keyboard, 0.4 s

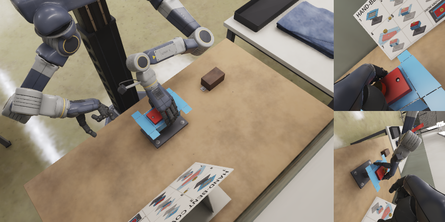R -265 728 391, 40 85 -35, 66 0 75, 43, tips 15 7 124, 15 87 125, 6 43 74, -10 40 66, -21 39 59. L -88 886 514, 1 100 -1, -65 1 76, 87, tips 13 5 125, 21 -97 127, 4 -96 127, -12 -96 123, -28 -98 106. Base. Camera 1005, -6 86 51, 100 7 0

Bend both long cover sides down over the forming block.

L> a1 k8 l7 x17 thumb 1 0 0
